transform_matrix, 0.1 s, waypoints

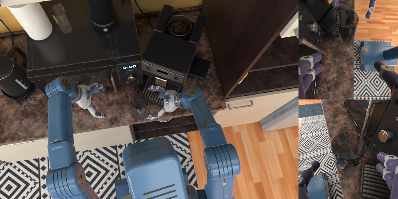R 543 -36 189, 26 72 -65, 96 -28 6, 110, tips 0 -64 146, 12 63 147, -12 63 147. L 556 171 263, -2 -50 -87, -100 2 1, 100, tips 0 59 146, 12 -58 146, -12 -58 147. Camera 169 38 1406, 30 -5 -95, -16 -99 0
right matrix: 0.139 0.957 0.256 0.543 0.634 -0.284 0.719 -0.036 0.761 0.062 -0.646 0.189; gripper: 0.110; thumb: 0.000 -0.064 0.146; index: 0.012 0.063 0.147; middle: -0.012 0.063 0.147
left matrix: -0.009 -1.000 -0.019 0.556 -0.867 0.018 -0.498 0.171 0.498 0.012 -0.867 0.263; gripper: 0.100; thumb: 0.000 0.059 0.146; index: 0.012 -0.058 0.146; middle: -0.012 -0.058 0.147

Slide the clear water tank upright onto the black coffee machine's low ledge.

right matrix: 0.138 0.956 0.258 0.557 0.633 -0.286 0.720 -0.004 0.762 0.064 -0.645 0.164; gripper: 0.090; thumb: 0.000 -0.057 0.146; index: 0.012 0.049 0.147; middle: -0.012 0.049 0.147
left matrix: -0.007 -1.000 -0.018 0.555 -0.867 0.015 -0.498 0.171 0.498 0.012 -0.867 0.264; gripper: 0.101; thumb: 0.000 0.060 0.146
